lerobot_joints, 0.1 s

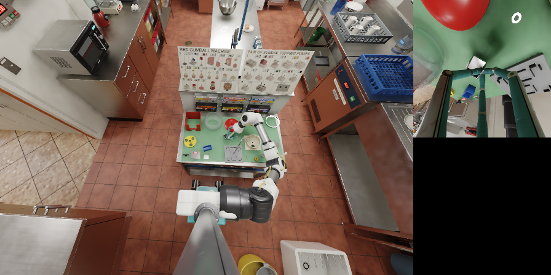R joints 37 37 -35 80 -109 96 1, 509 -152 943, -15 38 -91, -93 -37 0, 0, tips 0 -8 199, 4 3 199, -4 3 199. Torso joints 523. Base. Camera 36 -5 2024, 40 3 -92, 6 -100 0
{"j1.pos": 36.6, "j2.pos": 36.6, "j3.pos": -35.0, "j4.pos": 80.1, "j5.pos": -108.6, "j6.pos": 95.7, "j7.pos": 1.2, "grip.pos": 0, "thumb_x.pos": 0.0, "thumb_y.pos": -7.7, "thumb_z.pos": 198.6, "index_x.pos": 4.2, "index_y.pos": 3.0, "index_z.pos": 198.8, "middle_x.pos": -4.0, "middle_y.pos": 3.0, "middle_z.pos": 198.8, "t1.pos": 522.9, "forward.pos": 0.0, "left.pos": 0.0, "turn_left.pos": 0.0}

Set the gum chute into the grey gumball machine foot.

{"j1.pos": 29.4, "j2.pos": 44.5, "j3.pos": -27.8, "j4.pos": 90.3, "j5.pos": -105.7, "j6.pos": 94.2, "j7.pos": 13.8, "grip.pos": 9, "thumb_x.pos": 0.0, "thumb_y.pos": 8.3, "thumb_z.pos": 192.3, "index_x.pos": -14.1, "index_y.pos": -9.0, "index_z.pos": 189.2, "middle_x.pos": 14.9, "middle_y.pos": -9.0, "middle_z.pos": 188.8, "t1.pos": 521.9, "forward.pos": 0.0, "left.pos": 0.0, "turn_left.pos": 0.0}
